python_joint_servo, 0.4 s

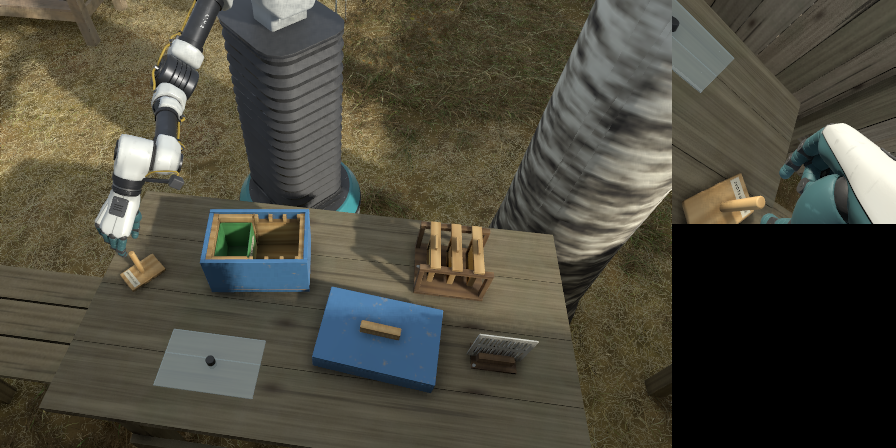R joints 31 53 55 18 -66 24, 420 -759 138, -16 -15 -98, 63 -78 2, 23, tips 15 20 124, 15 74 126, 7 43 74, -10 40 66, -22 39 60. Torso joints 363. Base. Camera 1196 -783 1037, -46 39 -80, 63 77 1
arm.servo_j([0.544, 0.929, 0.960, 0.314, -1.147, 0.420])
arm.gripper.move(0.023)
arm.move_thumb(0.015, 0.020, 0.124)
arm.move_index(0.015, 0.074, 0.126)
arm.move_middle(0.007, 0.043, 0.074)
arm.move_ring(-0.010, 0.040, 0.066)
arm.move_little(-0.022, 0.039, 0.060)
torso.move(0.363)
base.move(0.000, 0.000, 0.000)

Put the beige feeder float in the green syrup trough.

arm.servo_j([0.614, 0.899, 0.864, 0.253, -1.147, 0.448])
arm.move_middle(0.006, 0.043, 0.074)
arm.move_little(-0.021, 0.039, 0.060)
